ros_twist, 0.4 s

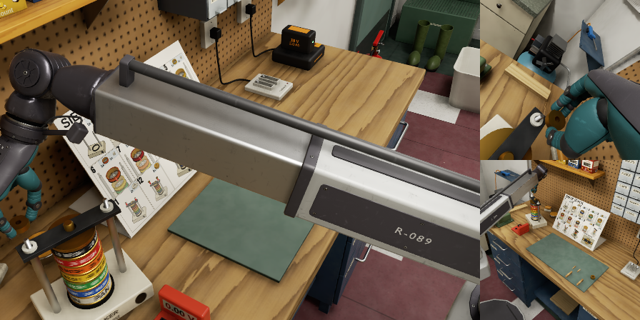R 730 355 264, 0 0 -100, 6 100 0, 23, tips 15 29 121, 24 67 123, 7 67 123, -8 28 64, -17 31 56. Base. Camera 166 541 794, 46 -62 -64, -80 -60 0

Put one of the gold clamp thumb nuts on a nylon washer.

twist: {linear: {x: -0.023, y: 0.006, z: -0.004}, angular: {x: 0.02, y: 0.04, z: 0.00}}
gripper: {position: 0.007}
thumb: {thumb_x: 0.000, thumb_y: 0.000, thumb_z: 0.000}
index: {index_x: 0.000, index_y: 0.000, index_z: 0.000}
middle: {middle_x: 0.000, middle_y: 0.000, middle_z: 0.000}
ring: {ring_x: 0.000, ring_y: 0.000, ring_z: 0.000}
little: {little_x: 0.000, little_y: 0.000, little_z: 0.000}
cmd_vel: {linear: {x: 0.000, y: 0.000}, angular: {z: 0.000}}
